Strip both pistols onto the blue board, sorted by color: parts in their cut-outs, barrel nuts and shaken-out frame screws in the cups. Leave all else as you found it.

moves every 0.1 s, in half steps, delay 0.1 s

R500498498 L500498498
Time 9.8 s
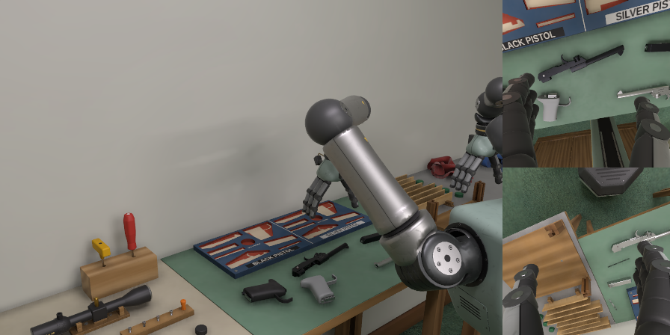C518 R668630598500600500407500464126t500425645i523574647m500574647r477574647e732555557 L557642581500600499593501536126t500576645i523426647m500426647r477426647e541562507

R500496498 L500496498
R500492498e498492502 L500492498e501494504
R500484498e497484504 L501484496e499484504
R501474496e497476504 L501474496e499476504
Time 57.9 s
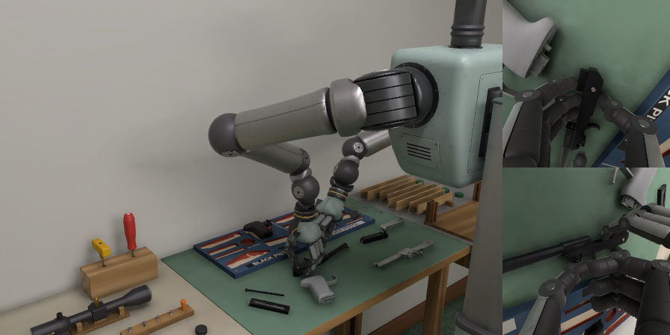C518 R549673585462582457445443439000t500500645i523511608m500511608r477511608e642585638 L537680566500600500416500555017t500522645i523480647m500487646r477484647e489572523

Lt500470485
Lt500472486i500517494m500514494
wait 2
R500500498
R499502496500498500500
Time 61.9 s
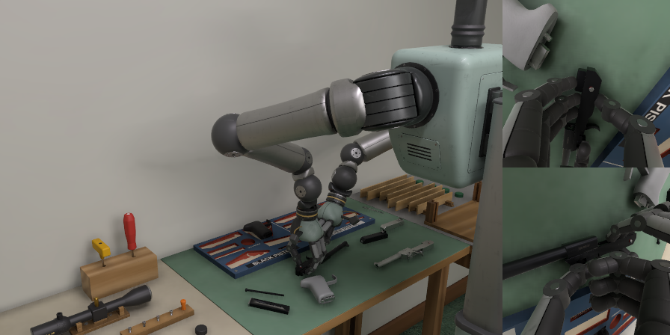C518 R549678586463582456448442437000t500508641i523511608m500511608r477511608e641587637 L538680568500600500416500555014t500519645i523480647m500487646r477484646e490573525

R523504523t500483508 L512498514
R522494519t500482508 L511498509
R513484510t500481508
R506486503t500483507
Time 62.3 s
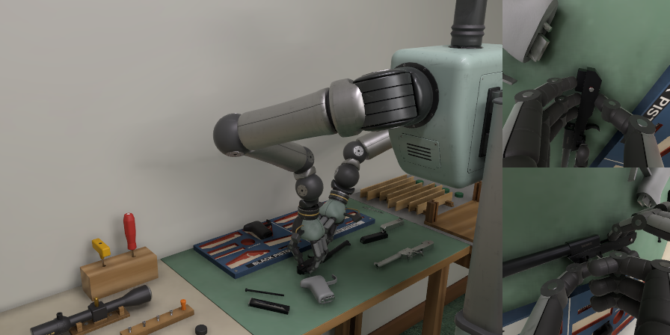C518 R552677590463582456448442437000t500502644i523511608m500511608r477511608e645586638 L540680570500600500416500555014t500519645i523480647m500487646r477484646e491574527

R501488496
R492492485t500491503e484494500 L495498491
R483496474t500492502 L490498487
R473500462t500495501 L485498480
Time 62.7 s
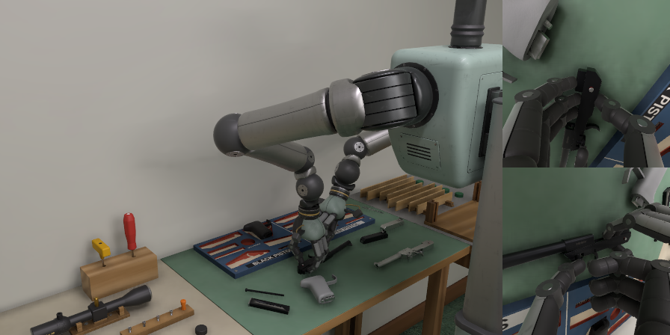C518 R552674589463582456448442437004t500490649i523511608m500511608r477511608e644585639 L540680570500600500416500555014t500519645i523480647m500487646r477484646e491574527

R469506458t500497500 L483498478
R478518469t500498500 L488498482
R493526489t500499500 L497498494t500474488i500518493m500515493
R511522508t500500501 L505498505
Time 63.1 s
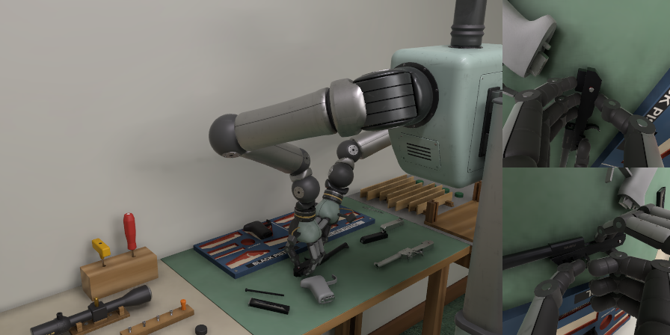C518 R545675582463582456448442437003t500491648i523511608m500511608r477511608e638587636 L537680566500600500416500555014t500519645i523480647m500487646r477484646e489573523

R520518517t500498501 L511498509
R523516523t500499502 L512498514
R527512528t500497502 L514498516
R527510526 L516498516
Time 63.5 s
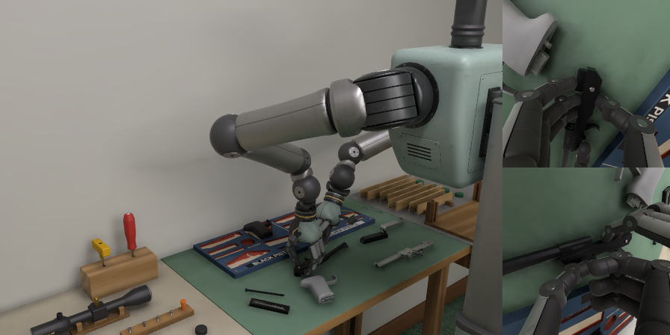C518 R548677585463582456448442437000t500502643i523511608m500511608r477511608e640587636 L537680567500600500416500555014t500519645i523480646m500488646r477485646e490573524

R523506523t500493504 L514498514
R516492514t500491505 L511498509
R508480503
R494480487t500492504e489488505 L499498496
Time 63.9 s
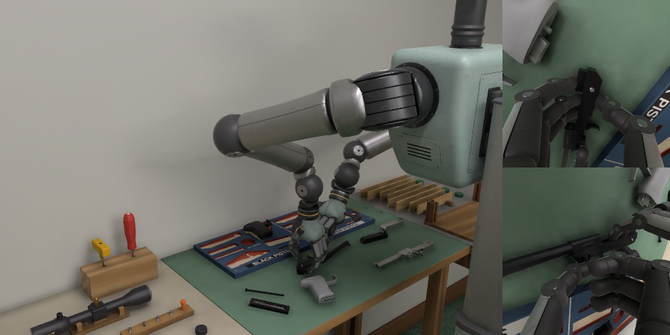C518 R552677590463582456448442437000t500501645i523511608m500511608r477511608e645586638 L540680570500600500416500555014t500519645i523480646m500488646r477485646e491574527

R481486475t500499500 L493498489
R470496464t500503498 L486498480
R467504459t500505497 L485498478
R480512471 L488498484
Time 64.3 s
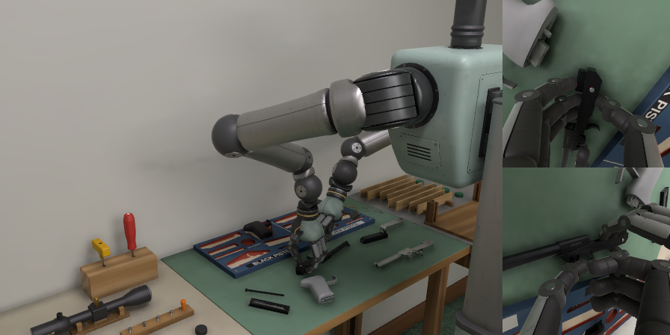C518 R549674586463582456448442437000t500496647i523511608m500511608r477511608e641585638 L538680568500600500416500555014t500519645i523480646m500488646r477485646e490574525

R495518489 L497498494
R511516509 L506498503
R522508519 L513498510
R525506523 L514498514
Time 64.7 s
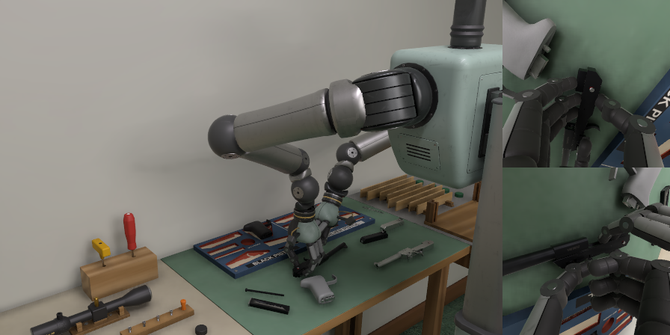C518 R546677583463582456448443437000t500503644i523511608m500511608r477511608e638587636 L537680566500600500416500555014t500520645i523480646m500488646r477485646e489573523

R523504525t500496502 L512498514
R523504523t500495503 L512498514
R523502521t500494503 L513498512e508496517
R516492514t500493504 L509498507
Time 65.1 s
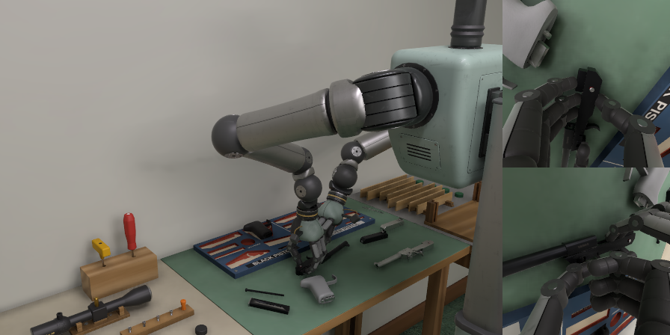C518 R550677588463582456448442437000t500504643i523511608m500511608r477511608e643586638 L539680569500600500416500555014t500519645i523480646m500488646r477485646e490574526

R509480505t500493503
R495480489t500494503 L499498494
R481488475t500500499 L492498487
R471498462t500502499 L486498480
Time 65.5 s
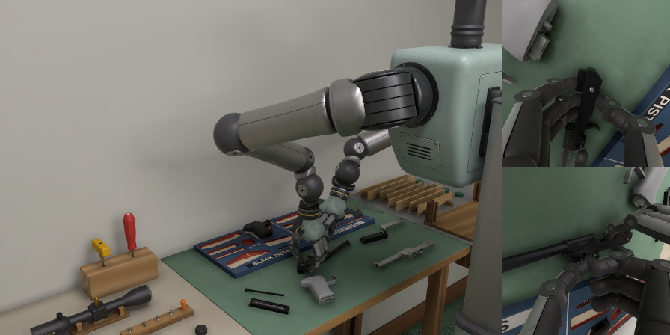C518 R552675589463582456448442437000t500498646i523511608m500511608r477511608e644585639 L540680570500600500416500555014t500520645i523480646m500488646r477485646e491573527

R467504457 L483498478
R479514473t500502499e469508488 L488498484
R497520492 L499498494
R511514509 L508498503
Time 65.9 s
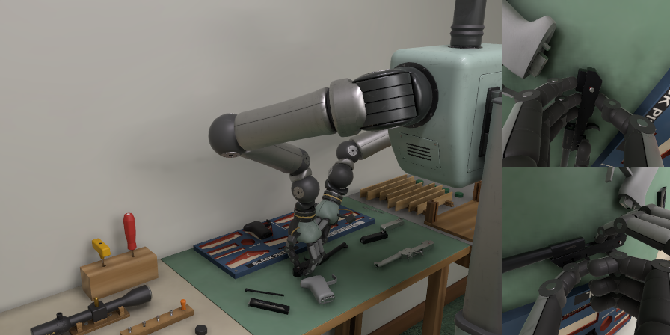C518 R546676582463582456448443437000t500499645i523511608m500511608r477511608e637587636 L536680566500600500416500555014t500520645i523480646m500488646r477485646e489573523

R520508519 L513498510
R523506523t500497502 L512498514
R523504525t500496502 L512498514
R523504523t500495503 L512498514
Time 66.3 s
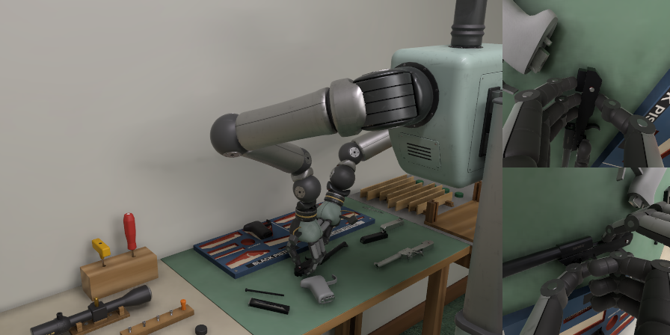C518 R548677585463582456448443437000t500504643i523511608m500511608r477511608e640587637 L538680568500600500416500555014t500520645i523480646m500488646r477485646e490573525

R521502521t500494503 L513498512
R516492514t500493504
R509480505
R495480491t500495503 L499498496
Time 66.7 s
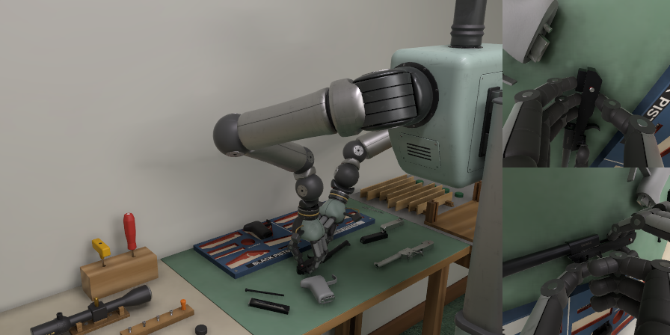C518 R552677590463582456448442437000t500501644i523511608m500511608r477511608e644585638 L540680570500600500416500555014t500520645i523480646m500488646r477485646e491574527

R481488475t500500499 L493498489
R471496462t500502499 L486498480
R469504460 L483498476
R480514471 L488498484
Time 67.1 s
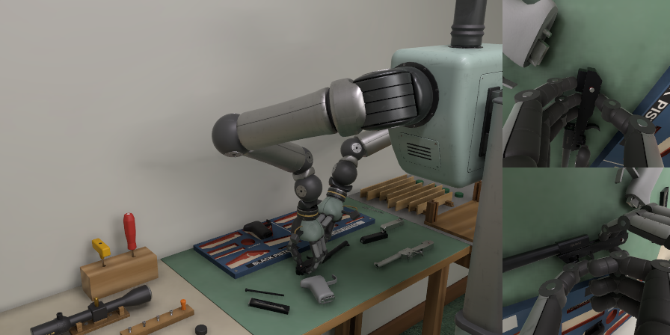C518 R548674586463582456448442437000t500498646i523511608m500511608r477511608e641586637 L538680568500600500416500555014t500520645i523480646m500488646r477485646e490573525

R495520489
R511514509 L505498505
R520508519e511492508 L511498509
R523506523 L513498512
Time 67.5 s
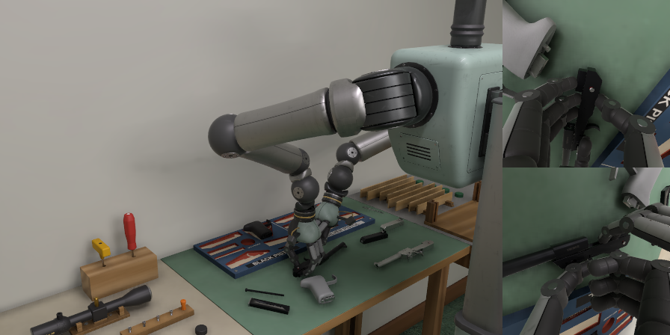C518 R546677583463582456448443437000t500503644i523511608m500511608r477511608e638588636 L537680566500600500416500555014t500520645i523480646m500488646r477485646e489573523

R523504525t500495502 L512498514
R525504525 L513498512
R523504521t500493503 L513498510
R516504514 L509498507
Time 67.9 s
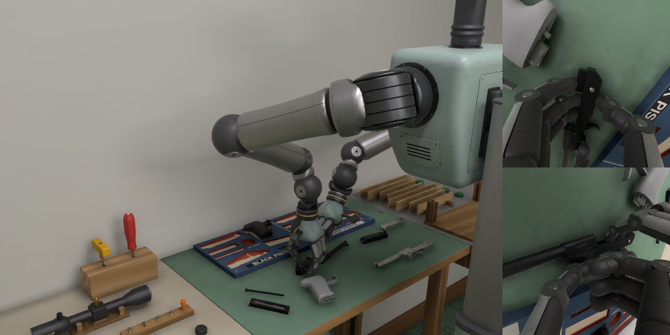C518 R550677587463582456448442437000t500504643i523511608m500511608r477511608e642586638 L539680569500600500416500555014t500520645i523480646m500488646r477485646e491574526

Rt500492504
Rt500491504
Rt500491504
R504502497t500491504
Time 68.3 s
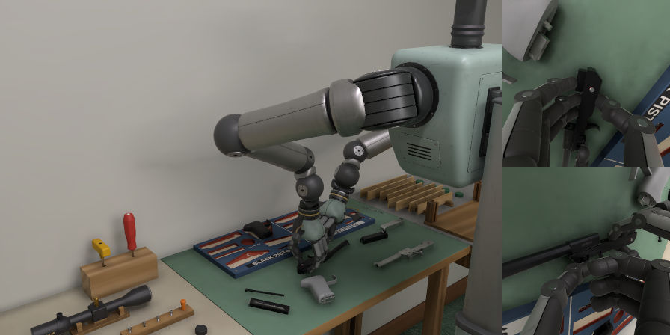C518 R552677590463582456448442437000t500503643i523511608m500511608r477511608e644585638 L540680570500600500416500555014t500520645i523480646m500488646r477485646e491574527

R504492499t500490504
R504482499
R495482489t500492503 L497498494
R483488476t500500501 L492498487
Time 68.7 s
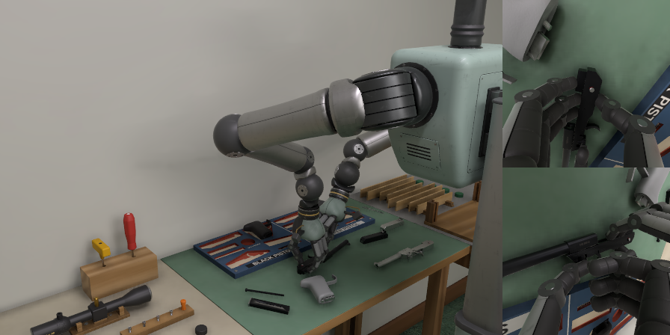C518 R552676590463582456448443437000t500496646i523511608m500511608r477511608e644585639 L540680570500600500416500555014t500520645i523480646m500488646r477485646e491574527

R470496464t500505499 L486498480
R467502459t500506498 L485498478
R478512471t500505498 L488498484
R495520489 L497498494
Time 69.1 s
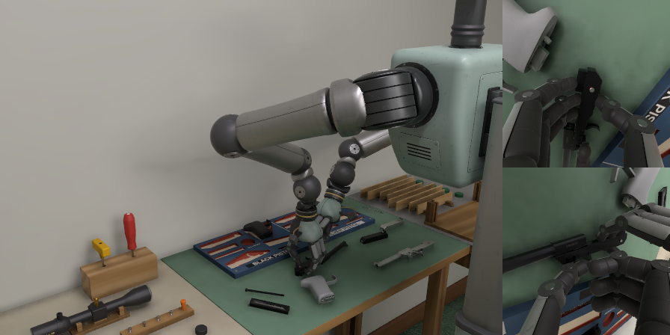C518 R547675584463582456448442437000t500497647i523511608m500511608r477511608e639586637 L537680567500600500416500555014t500520645i523480646m500488646r477485646e489573523

R511516509 L506498503
R522508519 L513498510
R523506523 L514498514
R523504525t500496502 L512498514
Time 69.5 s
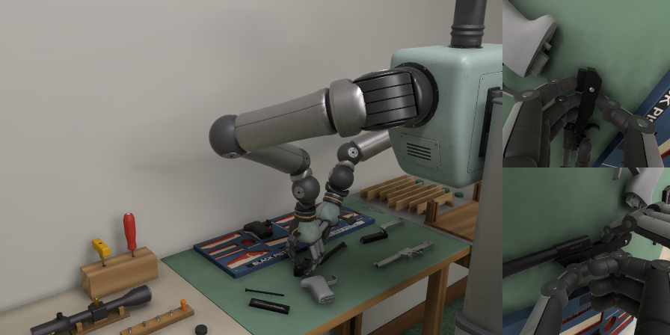C518 R547677584463582456448443437000t500503644i523511608m500511608r477511608e639587636 L537680567500600500416500555014t500520645i523480646m500488646r477485646e489573524

R523504523t500494503e517492508 L512498514
R523500521e515488510 L513498512
R518490516t500493503
R509480505t500493503
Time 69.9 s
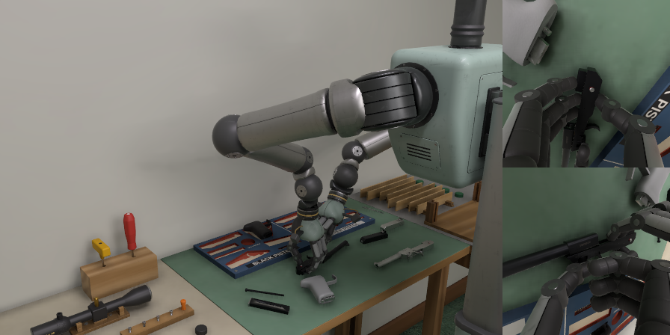C518 R551677589463582456448442437000t500503643i523511608m500511608r477511608e643585638 L539680569500600500416500555014t500520645i523480646m500488646r477485646e491574526

R495482489t500496502 L499498494
R481488473t500501500 L494498487t500474488m500514494r500515493e495492493
R471496462 L486498480
R467504459 L483498478
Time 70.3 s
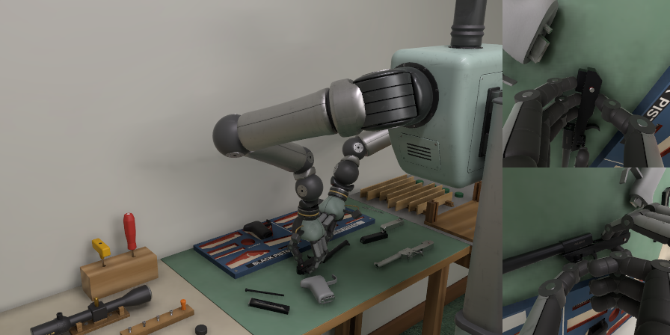C518 R551675589463582456448442437000t500498646i523511608m500511608r477511608e642584638 L539680570500600500416500555014t500520645i523480646m500488646r477485646e491573526

R479514473 L490498485
R495518491
R511514509 L505498505
R522508519 L511498509
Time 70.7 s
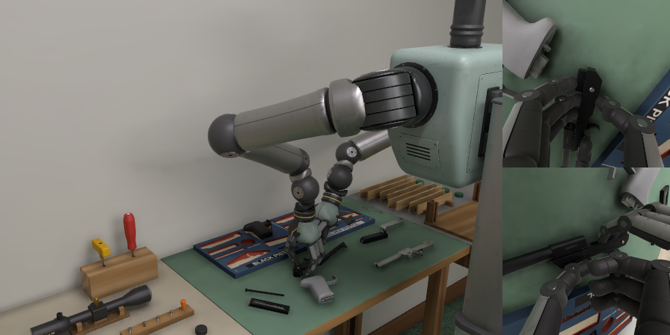C518 R545677582463582456448443437000t500501645i523511608m500511608r477511608e637587636 L537680566500600500416500555014t500520645i523480646m500488646r477485646e489573523

R525506523t500497501 L513498512
R525504523t500495502 L513498512
R523504523 L513498512
R523502521t500493503 L513498512
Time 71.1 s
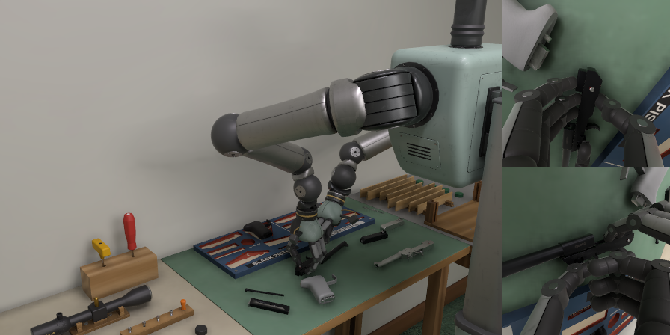C518 R549677587463582456448442437000t500504643i523511608m500511608r477511608e641586637 L538680568500600500416500555014t500520645i523480646m500488646r477485646e490573525

R518490516
R509480505t500492503
R495480489t500496502 L497498494
R481488473t500501500 L492498487
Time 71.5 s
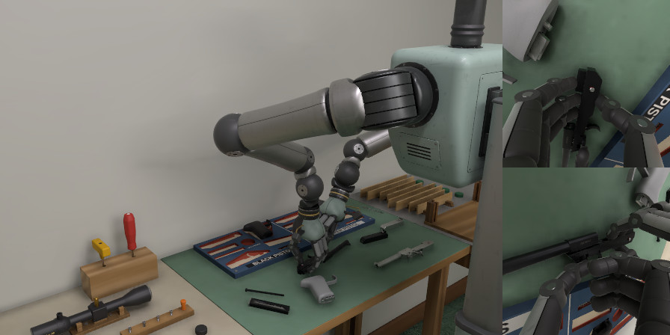C518 R552675590463582456448443437000t500499645i523511608m500511608r477511608e645585639 L540680570500600500416500555014t500520645i523480646m500488646r477485646e491574527

R471496462e461504491 L486498480
R469504460 L483498478
R478514471 L488498484
R495520491
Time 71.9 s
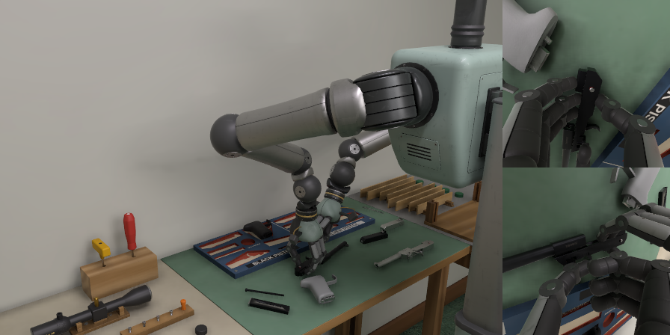C518 R547675583463582456448443437000t500499646i523511608m500511608r477511608e638586637 L537680567500600500416500555014t500520645i523480646m500488646r477485646e489573523

R511514509 L506498503
R522508519 L511498509
R525506523 L515498512
R525504525t500495502 L513498512
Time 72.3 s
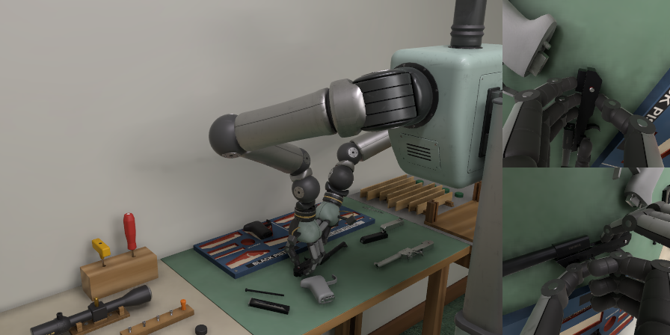C518 R547677584463582456448442437000t500503644i523511608m500511608r477511608e639587636 L537680567500600500416500555014t500520645i523480646m500488646r477485646e489573524

R523504523 L513498512
R523502521t500493503 L511498511
R518492516
R509480505t500492503
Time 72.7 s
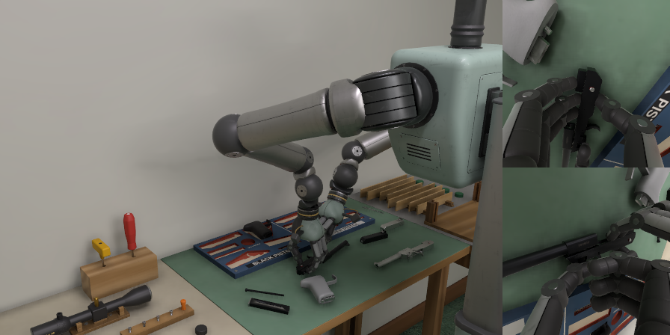C518 R551677589463582456448442437000t500503643i523511608m500511608r477511608e643586638 L539680570500600500416500555014t500520645i523480646m500488646r477485646e491574527

R495480489 L499498494
R481488475t500500501 L494498487
R470496464t500503499 L486498480
R467504457e457508486 L483498478
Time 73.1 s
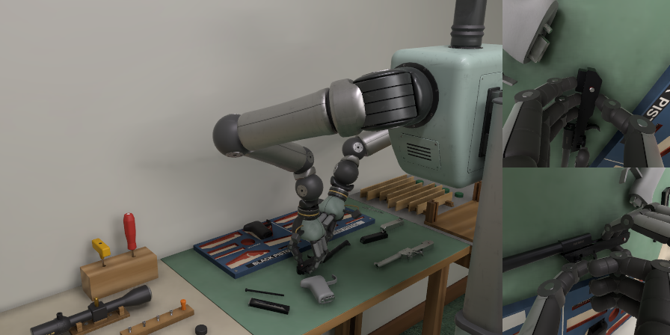C518 R550674588463582456448442437000t500497646i523511608m500511608r477511608e643585638 L539680569500600500416500555014t500520645i523480646m500488646r477485646e491574526

R480514471 L488498484
R495518493
R511514509 L505498505
R522508519 L511498509
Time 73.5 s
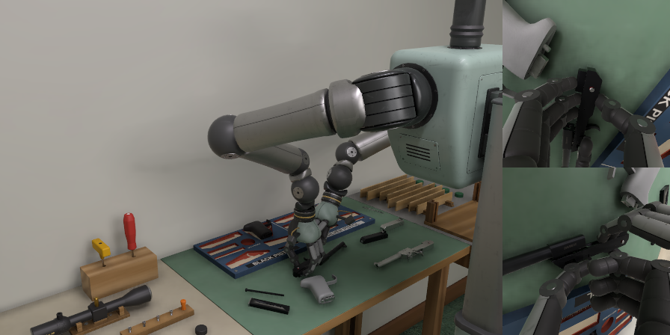C518 R545677582463582456448443437000t500501644i523511608m500511608r477511608e637587636 L536680566500600500416500555014t500520645i523480646m500488646r477485646e489573523

R525506523 L513498512
R525504523t500496502 L513498512
R525504523t500494503 L513498512
R523504521 L513498512
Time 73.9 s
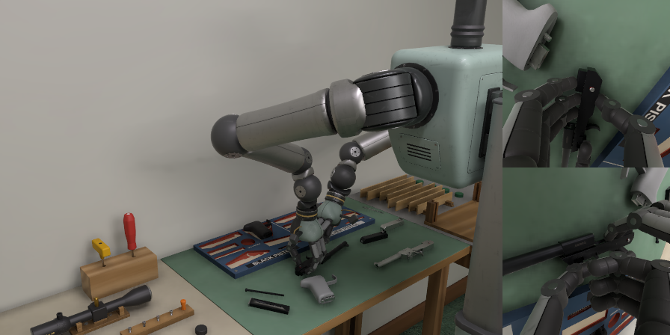C518 R548677586463582456448443437000t500504643i523511608m500511608r477511608e641586637 L538680568500600500416500555014t500520645i523480646m500488646r477485646e490574525

R517502512t500493504
Rt500492504
Rt500492504
Rt500491504
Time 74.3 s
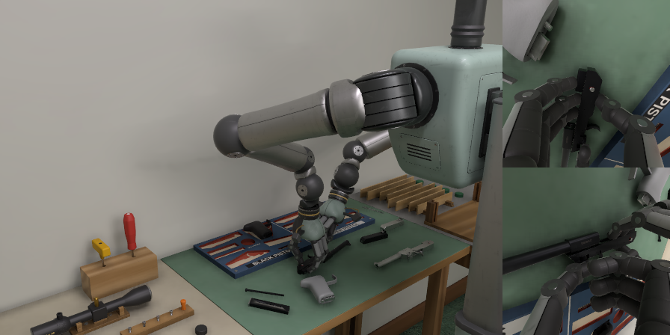C518 R551677590463582456448442437000t500503644i523511608m500511608r477511608e644585638 L540680570500600500416500555014t500520645i523480646m500488646r477485646e491574527

R506502499
R508492501t500491504
R506482501t500491504
R495482489 L497498494e498492500
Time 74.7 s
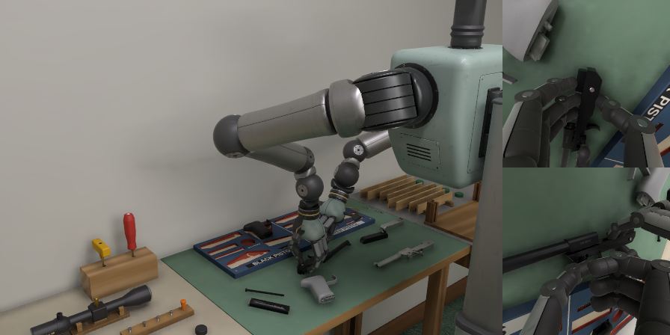C518 R551677590463582456448442437000t500501644i523511608m500511608r477511608e644585639 L540680570500600500416500555014t500520645i523480646m500488646r477485646e491574527

R481488475t500501500 L492498487
R471496462t500504498 L486498480
R467504457t500505498 L485498478
R480512471t500504498 L488498484
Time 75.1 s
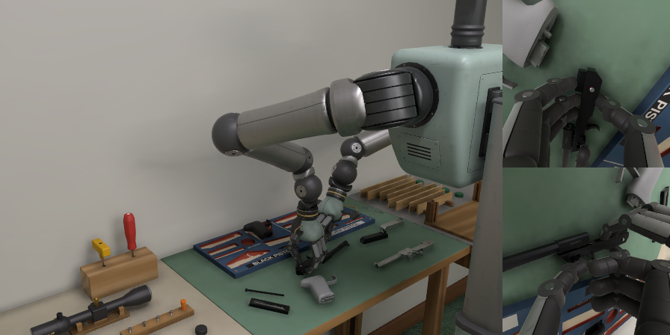C518 R548674586463582456448442437000t500496647i523511608m500511608r477511608e641585638 L538680568500600500416500555014t500520645i523480646m500488646r477485646e490573525

R495520491 L497498494
R511516509t500502499 L506498503
R522508519 L511498509
R525506523e517490510 L512498514
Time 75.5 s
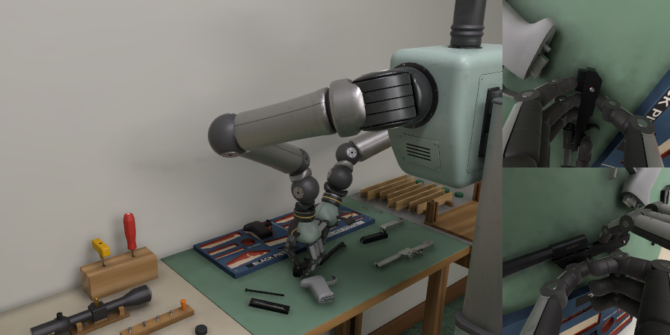C518 R545677582463582456448442437000t500502644i523511608m500511608r477511608e638588636 L536680566500600500416500555014t500520645i523480646m500488646r477485646e489573523

R523504523t500496502 L512498514
R525504523t500494503 L514498514
R523502521t500493503 L513498512
R518490515t500493504 L509498507
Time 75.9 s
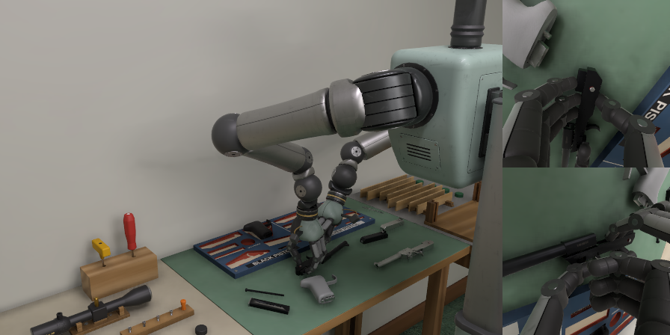C518 R550677588463582456448442437000t500504643i523511608m500511608r477511608e642586638 L539680569500600500416500555014t500520645i523480646m500488646r477485646e491573526

R509480505t500492504
R493480491t500496502 L499498494
R481488475t500501500 L492498487
R473498462t500502499 L485498480
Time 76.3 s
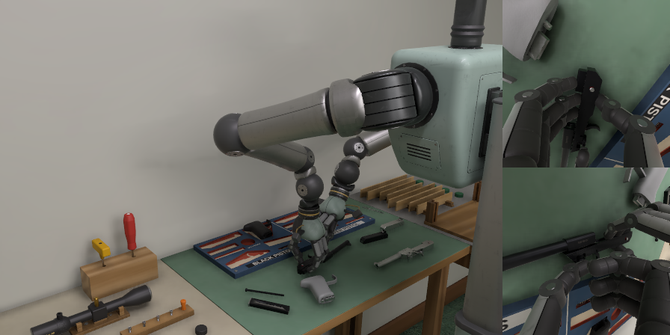C518 R551675590463582456448442437000t500497646i523511608m500511608r477511608e644584639 L540680570500600500416500555014t500520645i523480646m500488646r477485646e491574527

R469504458 L483498478
R478512471t500502499 L490498485
R493518491
R511514509 L506498503
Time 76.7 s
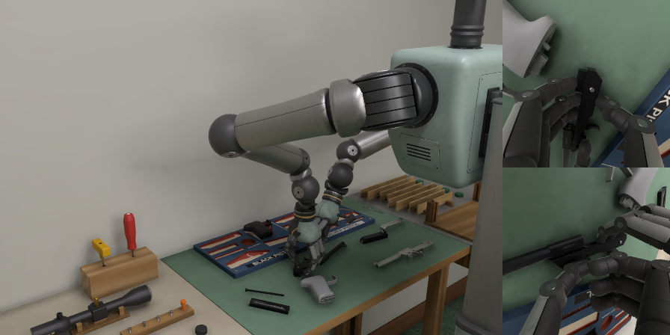C518 R545676582463582456448443437000t500499646i523511608m500511608r477511608e637587636 L537680566500600500416500555014t500520645i523480646m500488646r477485646e489573523

R522508519 L511498509
R525506523t500497501 L513498512
R525504523 L513498512
R525504523t500494502 L513498512
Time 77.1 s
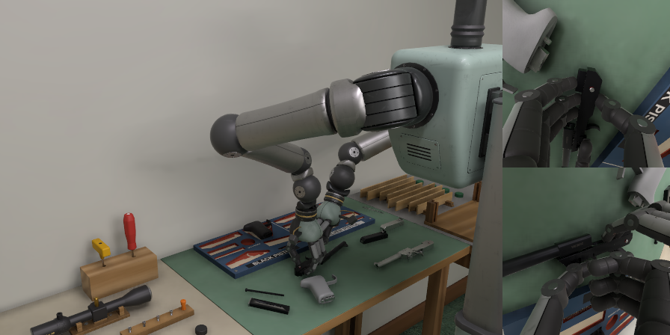C518 R548677586463582456448442437000t500504643i523511608m500511608r477511608e640587637 L538680568500600500416500555014t500520645i523480646m500488646r477485646e490573525

R523502521t500494503 L511498511
R516490514t500493503e509484509
R509480505t500492504 L504498501
R495480489t500496502 L497498494
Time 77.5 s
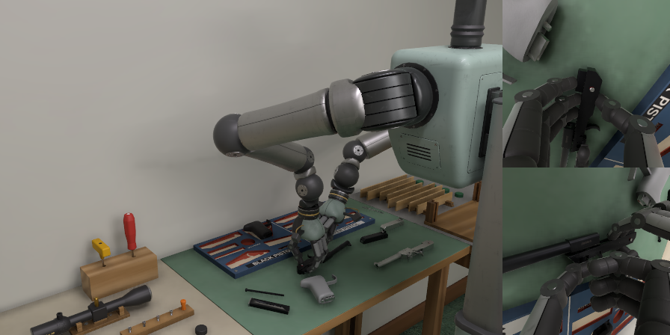C518 R552677590463582456448442437000t500501644i523511608m500511608r477511608e644585638 L540680570500600500416500555014t500520645i523480646m500488646r477485646e491574527

R481488473t500501500 L492498487
R471498462 L486498480
R469504460 L485498478
R480512471 L488498484
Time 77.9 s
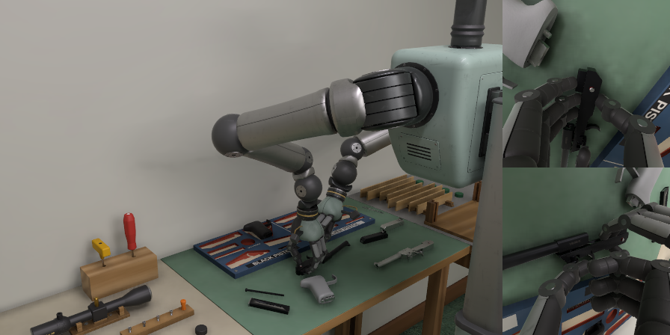C518 R549674587463582456448442437000t500498646i523511608m500511608r477511608e640585638 L539680569500600500416500555014t500520645i523480646m500488646r477485646e490573525

R495518491
R511514509 L506498503
R520508519 L511498509
R523506523 L514498514
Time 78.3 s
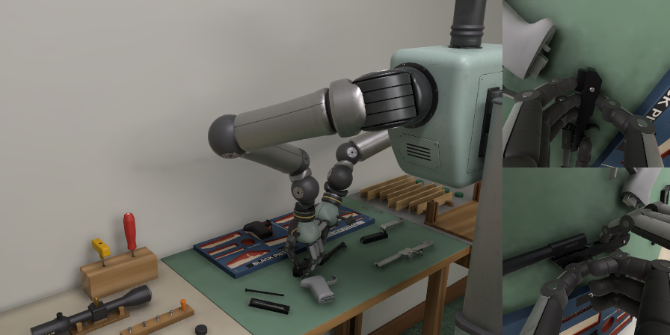C518 R546677583463582456448443437000t500502644i523511608m500511608r477511608e638587636 L537680566500600500416500555014t500520645i523480646m500488646r477485646e489573523

R525506525t500496502 L512498514
R525504525t500494502 L513498512
R525502523t500493503 L513498512
R520490517t500492504
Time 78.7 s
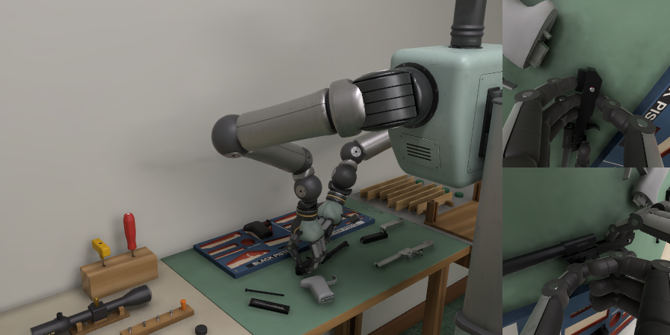C518 R550677588463582456448442437000t500505643i523511608m500511608r477511608e642586637 L539680569500600500416500555014t500520645i523480646m500488646r477485646e491574526

R513480506t500492504 L506498503
R510482483t500496502
R513490463t500501500e502498500
R517500460t500502499
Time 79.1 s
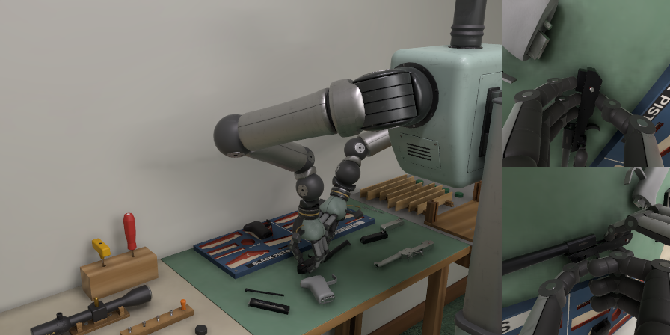C518 R553675590463582456448442437000t500498646i523511608m500511608r477511608e645585639 L540680570500600500416500555014t500520645i523480646m500488646r477485646e491574527

R518508470
R512516483 L500498498
R505520495 L500498500
R502514500 L498498502
